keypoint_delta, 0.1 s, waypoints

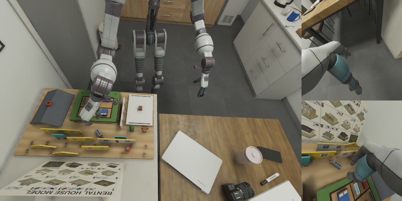R -261 796 334, -5 100 6, -69 1 -72, 15, tips 21 33 153, 23 83 155, 8 54 93. L 512 1040 778, -12 99 12, -23 -15 96, 119, tips 22 14 152, 30 -130 154, 6 -130 154. Base. Camera 1661, 7 85 52, 100 -8 0

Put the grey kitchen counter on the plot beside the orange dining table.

R507532469513501479512501493t500500500i500500500m500500500 L501500501499501498498498498 B500500500
